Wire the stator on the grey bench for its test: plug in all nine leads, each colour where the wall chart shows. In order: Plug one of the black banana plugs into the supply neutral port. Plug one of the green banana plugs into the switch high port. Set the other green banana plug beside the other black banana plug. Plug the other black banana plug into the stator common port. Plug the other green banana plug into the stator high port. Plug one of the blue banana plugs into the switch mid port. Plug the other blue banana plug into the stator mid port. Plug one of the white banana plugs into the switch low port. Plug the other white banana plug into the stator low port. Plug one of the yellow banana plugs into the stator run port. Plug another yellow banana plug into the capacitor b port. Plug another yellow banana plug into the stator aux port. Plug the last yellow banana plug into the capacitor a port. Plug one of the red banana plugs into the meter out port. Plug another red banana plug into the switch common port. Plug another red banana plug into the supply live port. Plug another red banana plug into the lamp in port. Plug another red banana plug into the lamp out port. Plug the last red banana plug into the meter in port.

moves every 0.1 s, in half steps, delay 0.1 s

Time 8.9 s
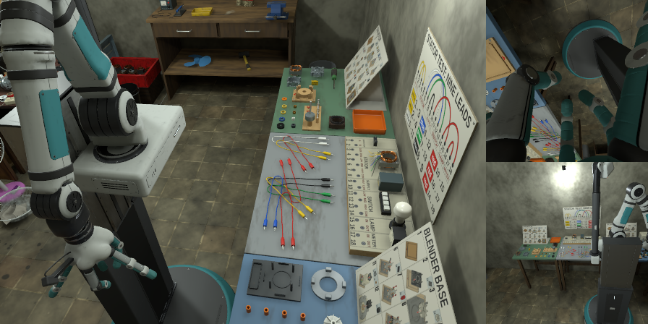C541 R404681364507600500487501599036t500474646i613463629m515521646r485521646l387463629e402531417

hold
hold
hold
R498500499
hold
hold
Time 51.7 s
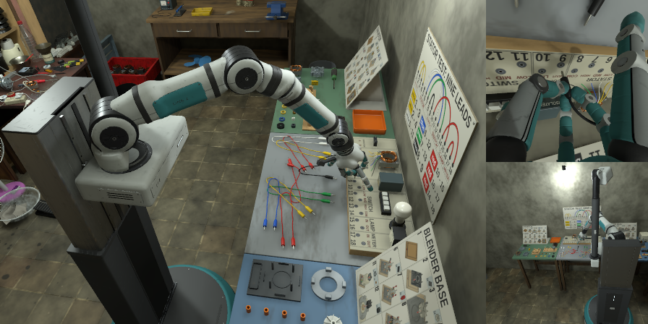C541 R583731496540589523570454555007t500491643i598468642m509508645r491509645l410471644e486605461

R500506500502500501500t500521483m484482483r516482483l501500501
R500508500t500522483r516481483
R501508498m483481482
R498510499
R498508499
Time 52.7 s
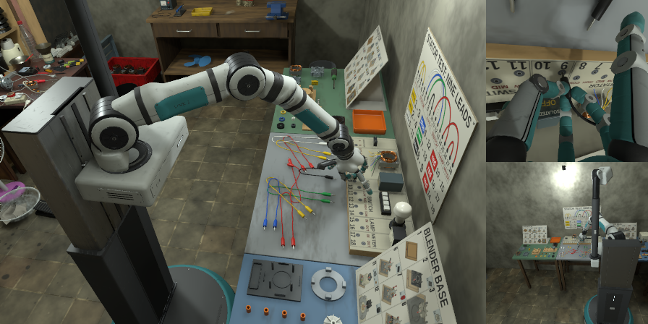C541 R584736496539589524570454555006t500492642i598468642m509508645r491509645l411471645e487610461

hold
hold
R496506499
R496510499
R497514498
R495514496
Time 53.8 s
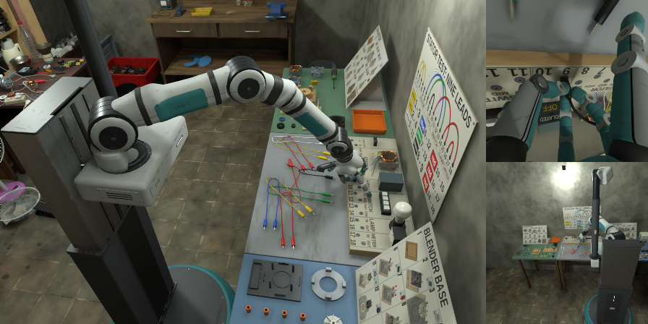C541 R584739496539589524571454554006t500492642i598468641m509509645r491509645l411471645e488613461

R491520493
R491522495
R493524499
R493524499
R492524497
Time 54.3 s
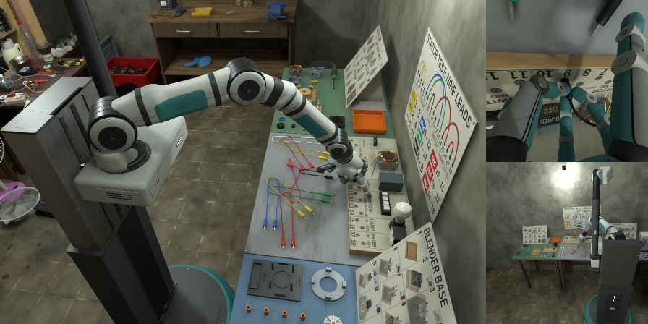C541 R584740496540589524571454554006t500494641i598468641m510509645r490510645l411471645e488614461

Rt500514489r519482482
Rt500509493m483489487r516489487
Rt500505496m485492490r515492490l502497500
Rt500502499i503499497m487494493r513495493l500496499
Rt500499501i505498497m489497495r511497495l498495498
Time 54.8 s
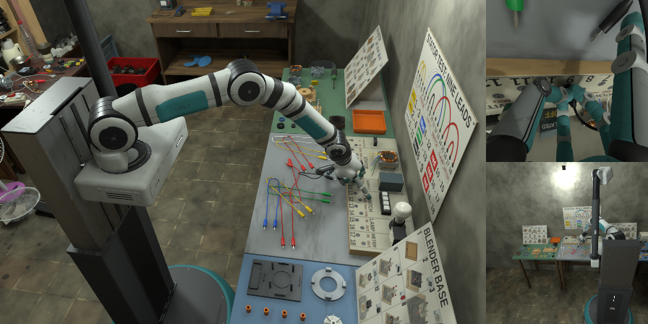C541 R583742495540589522571455555000t500501636i598468641m510502642r490502642l408474645e488615461

Rt500496504i506498496m491500498r509500498l495495497
R498508499t500493506i507498495m493503500r507503500l494494496
R497508498t500490507i506498495m495505501r505505501l493494495
R498508499t500491506i505498496l493494495
R502508501t500493505i504499497m494504500l494495495
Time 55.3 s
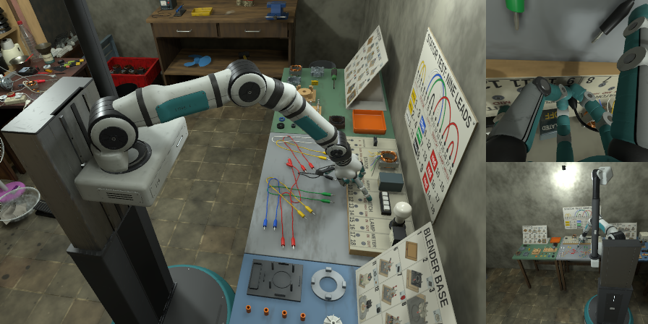C541 R583743495539589523571455555000t500498639i604466637m511503644r489503644l401471640e488615461

R502510501t500498501m493503500r506503500l496496497
R500512500t500500501m493502500r506502500
Rt500500501m492501499r507502500
Rt500501500m492500498r507501499l501499501
Rm491499497r508500498l502500501
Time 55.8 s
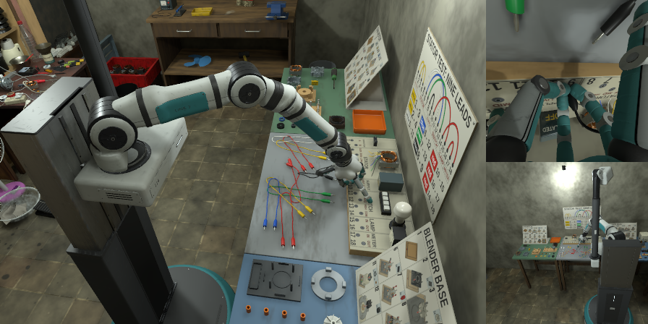C541 R583743495539589523571455554003t500494642i607465634m511504644r489504644l394467635e488616461

Rt500502499r508499498
Rt500503498i500499500m490499497r509499497l501500501
Rm491498497r508499497l503500502
R498504499t500498501i501499499m494502499r506502499l501499500
R497498498t500490503i504499497m499509501r501509501l499499499
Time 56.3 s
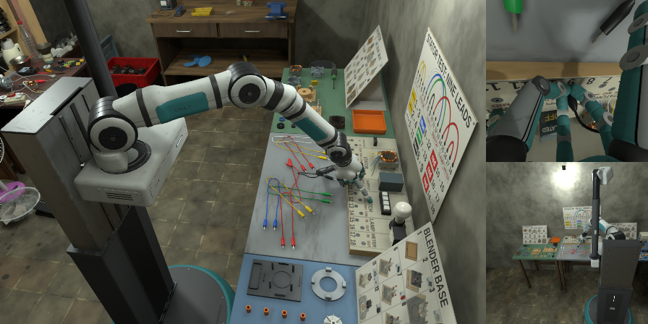C541 R583743495539589523571455554003t500495642i607465634m511503644r489503644l393466635e488616461

R498496499t500484505i505499496m503514503r497514503l496498497
R498496499t500483505m503515503r496515503l494497495
R498494499t500482506i504499496m502516503r497516503l495498495
R494496498t500483506i502499498m501511502r499509502l497499497
R494490498t500483506m501508501r500503501
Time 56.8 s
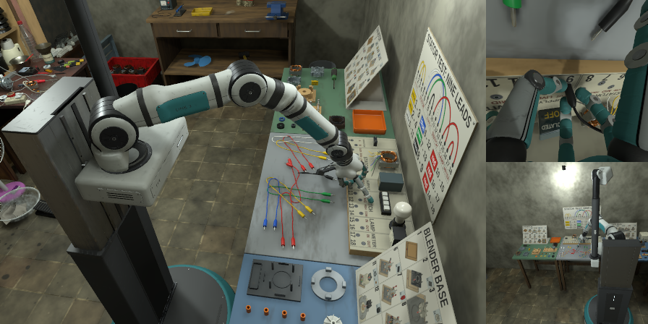C541 R584742496539589524571455554022t500485643i611464630m513516646r486517646l389464631e488615461

R494482498t500484506r501499500l497499497
R494468498t500486505
R497452498t500487503m503504500r499501500
R497430498t500498500r498502500
R492420497501498498500t500506498m503503500
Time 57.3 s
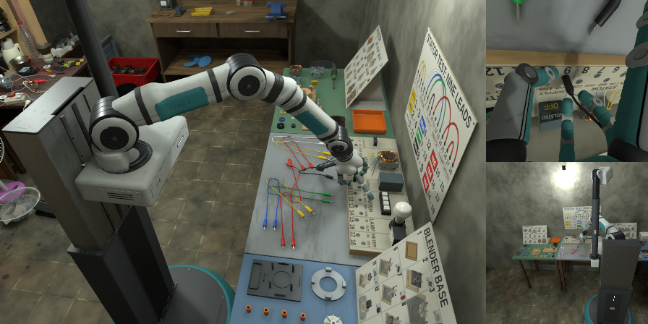C541 R583736495538589524571455554040t500467649i613463629m514522647r487519647l388464630e487609461

R489438494500488497500t500509497
R489464491499478494500m501500500
R487482490497472490500t500503499
R485488491497468488500m499498500
R482488491495468484500m499497500
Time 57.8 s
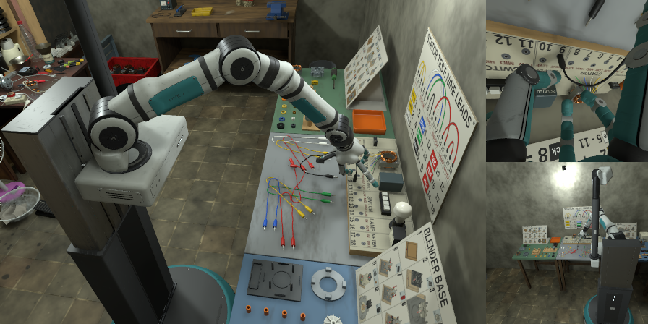C541 R581723494539588528561453564039t500473647i613463629m517524647r485521647l388464630e484597458

R482492491489470481500
R483494489485470481500m499498500
R483496492483470479500
R485496493481476482500
R485498493480480487500
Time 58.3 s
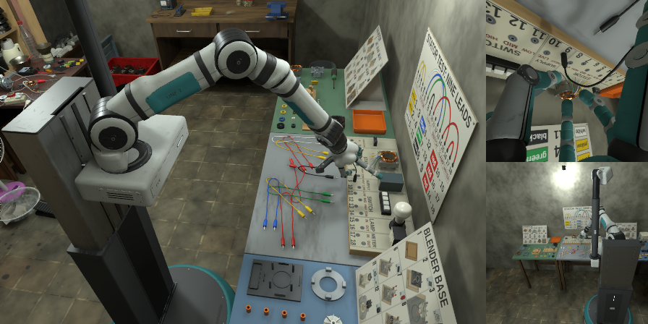C541 R577721492545584531531453582037t500474647i613463629m516521647r485521647l388464630e482592457

R485498493480480487500
R486498495480480487500
R486498495477480487500
R485500493469478488500
R485500493466478489500
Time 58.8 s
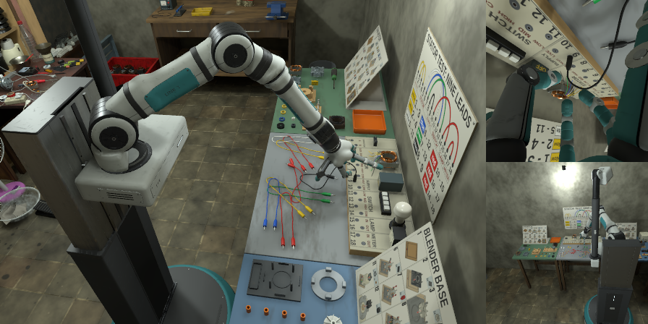C541 R574721491550584523509468594037t500474647i613463629m515521647r485521647l388464630e481589459

R488498496475484490500
R492498497485490496500
R492500497490494500500
R492500497489496501500
R492498497489494501500
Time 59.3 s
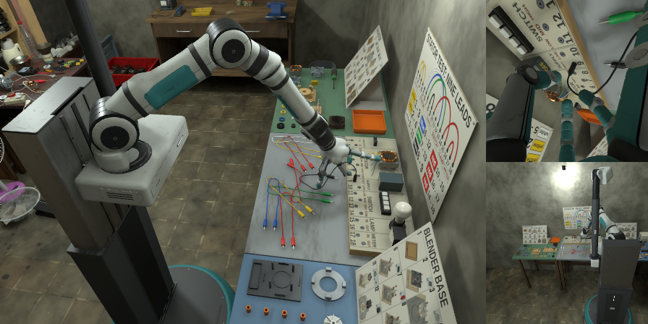C541 R573721490553584513494488599037t500474647i613463629m515521647r485521647l388464630e479588462

R494498498490494503500
R495498496492494501500
R494498498490494500500
R492498497484488501500
R488498496475480503500
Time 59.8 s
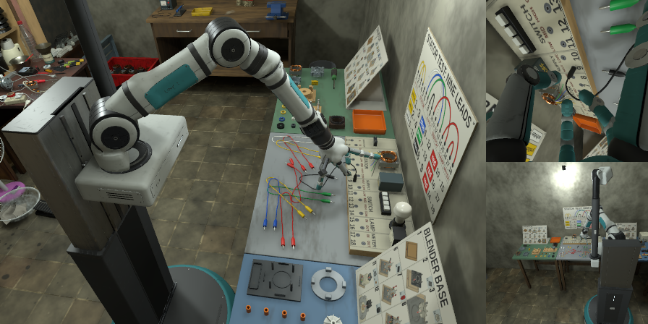C541 R572721489552585508489498599037t500474647i613463629m515521647r485521647l388464630e478588464

R485500493471476505500
R485500493468474505500
R486500492468472508500
R485500493470470512500
R485500493472470516500
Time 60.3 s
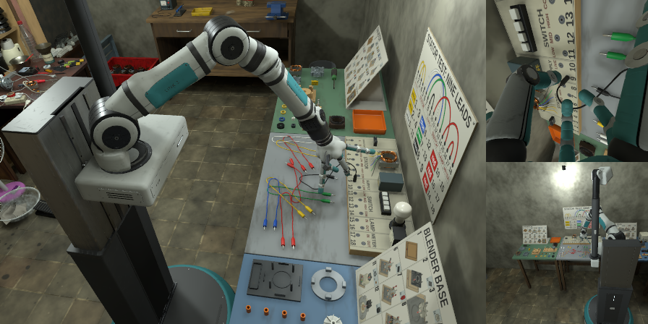C541 R569721488547588496466523591037t500474647i613463629m515521647r485521647l388464630e478588466

R485502493475468519500
R485504491480466522500
R484504488484464523500
R486504489490460525500
R483508489495456526500
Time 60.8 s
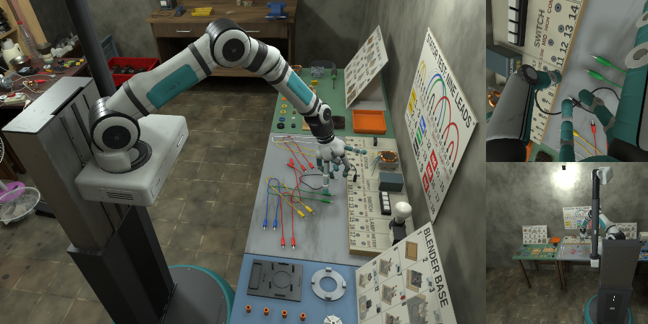C541 R565723486533594489435531570037t500474647i613463629m515521647r485521647l388464630e478590467

R483510489499454524500
R483512489501454521500
R486512492502456517500
R489510491499464512500
R489514491496474505500
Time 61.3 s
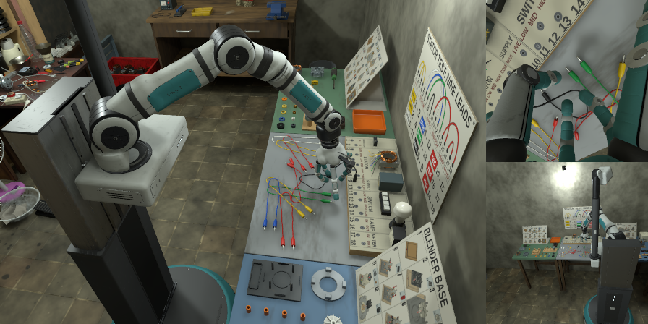C541 R560727484515599497408515536037t500474647i613463629m515521647r485521647l388464630e481593463

R480536490498486503500
R473554486499494502500
R475554486
R480540490
R489518494
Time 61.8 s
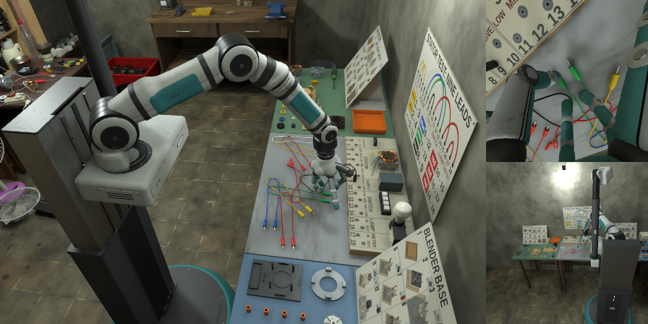C541 R556737481512599497403512523037t500474647i613463629m515521647r485521647l388464630e483598463

hold
hold
R499518489500506500500
R502536481500510500500
R502538484
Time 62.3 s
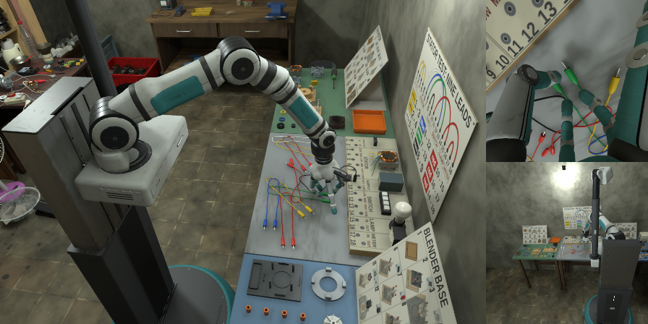C541 R555742480512599497404513525037t500474647i613463629m515521647r485521647l388464630e484601462

R501530493
R494522498
R492514501t500502500m499498500r501498500l499500499
R494508501t500505500m497496500r503496500
R496510499t500505500
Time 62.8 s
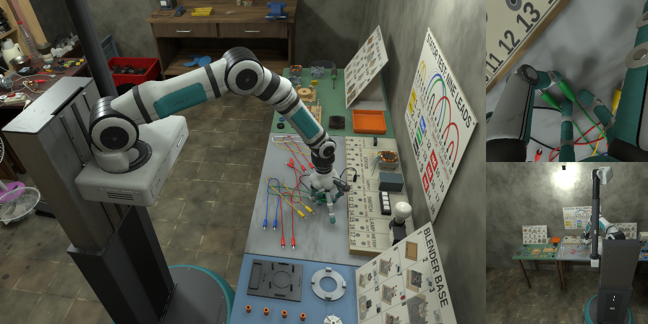C541 R555749478512599496405513527035t500474647i613463629m516520646r485520646l388464630e486607462

Rt500505500m497498501r502497501
R498508496t500504498i499501501m498499499r501498499l500500499
R498508496t500504498i497501503m498498499r501498499l502500501
R500508497t500504498i496502504l503501502
Rt500504499i495502504l502500501
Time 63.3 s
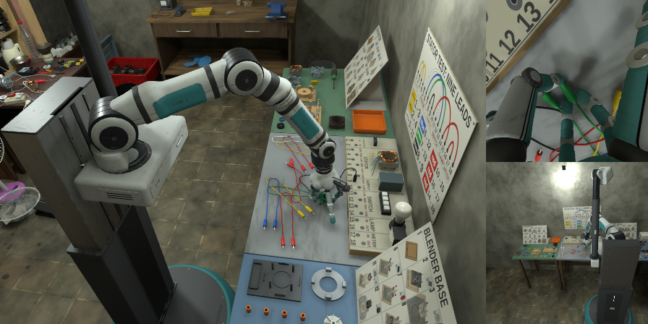C541 R555749478512599497405513527025t500479646i612464630m512517646r488517646l391465633e486607462

R500506497
hold
R498506496500500497500i496501503l497499498
R495504496496500489500i495501504r501498500
R494504498492500481500
